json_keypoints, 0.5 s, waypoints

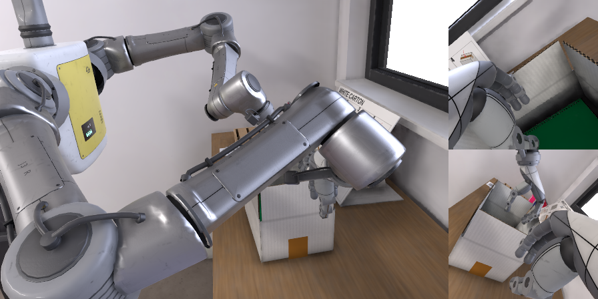R 618 -299 1022, 4 26 -97, 15 95 26, 29, tips 15 28 134, 25 74 135, 7 74 136, -11 74 131. L 617 -71 987, 0 0 -100, -100 -3 0, 48, tips 13 -18 134, 25 -82 135, 7 -81 136, -11 -88 130. Base. Camera 429 -822 1365, 3 92 -38, 99 -7 -9
{"right": {"points": [613.1, -329.8, 1137.4, 614.1, -322.5, 1015.1, 621.2, -275.3, 1028.0], "thumb": [14.9, 28.3, 134.4], "index": [25.2, 74.0, 135.2], "middle": [6.5, 73.8, 135.6], "ring": [-11.1, 74.0, 131.4]}, "left": {"points": [616.4, -70.8, 1107.1, 582.9, -72.6, 987.0, 650.9, -70.3, 987.3], "thumb": [13.2, -17.7, 133.8], "index": [24.9, -82.4, 135.3], "middle": [6.6, -81.4, 135.7], "ring": [-10.9, -87.7, 129.9]}, "base": [0.0, 0.0, 0.000]}

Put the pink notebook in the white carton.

{"right": {"points": [613.1, -330.2, 1138.0, 614.2, -323.1, 1015.7, 621.4, -275.7, 1028.6], "thumb": [15.2, 27.9, 134.1], "index": [24.8, 74.1, 134.9], "middle": [6.5, 73.7, 135.8], "ring": [-11.1, 74.5, 131.4]}, "left": {"points": [646.7, -5.6, 1174.0, 599.0, -7.7, 1059.1, 664.4, -5.3, 1050.9], "thumb": [13.3, -19.1, 134.6], "index": [24.9, -81.7, 135.6], "middle": [6.7, -81.6, 135.7], "ring": [-10.9, -83.3, 131.2]}, "base": [0.5, 0.1, 0.000]}
